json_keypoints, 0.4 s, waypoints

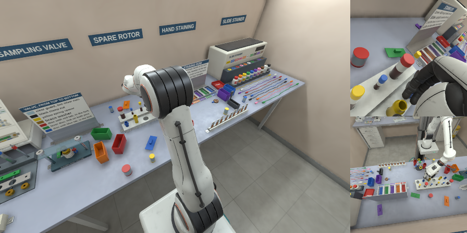R 673 -128 90, -1 1 -100, 34 -94 -1, 38, tips 31 36 177, 30 96 178, 6 95 178, -14 57 94, -31 55 84. Base. Head -32 45. Camera 11 113 702, 60 -37 -70, -52 -85 0
{"arm": {"points": [673.7, -128.8, 210.2, 663.1, -100.9, 90.4, 682.6, -155.1, 89.9], "thumb": [30.6, 36.2, 176.7], "index": [30.0, 95.5, 178.0], "middle": [5.6, 94.8, 177.9], "ring": [-13.9, 57.3, 93.7], "little": [-30.6, 55.2, 84.4]}, "base": [0.0, 0.0, 0.000], "head": [-0.551, 0.781]}

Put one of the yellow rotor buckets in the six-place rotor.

{"arm": {"points": [672.9, -128.8, 209.7, 663.7, -104.6, 89.9, 680.6, -151.6, 89.5], "thumb": [28.6, 41.2, 177.7], "index": [31.0, 89.5, 176.9], "middle": [5.6, 94.7, 177.9], "ring": [-13.9, 57.4, 93.8], "little": [-30.1, 55.7, 84.0]}, "base": [-0.1, 0.0, 0.000]}
